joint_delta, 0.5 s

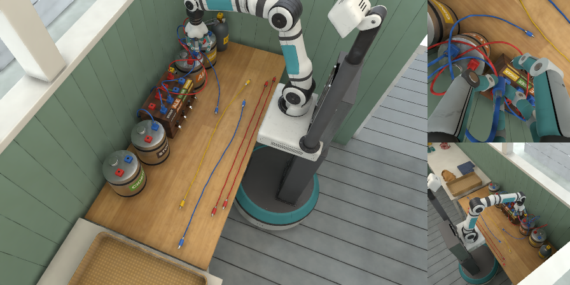R joints 9 16 92 -1 72 -85, 585 -87 359, -1 -1 -100, 25 97 -1, 10, tips 0 -15 146, 45 -15 151, 8 11 146, -6 9 146, -72 -23 154. Torso joints 667. Base. Camera 65 958 1395, 20 -47 -86, -92 -38 0

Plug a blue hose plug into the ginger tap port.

R408605440510431503497t500526481i500500500m486480484r514481483l498499499 B500500500
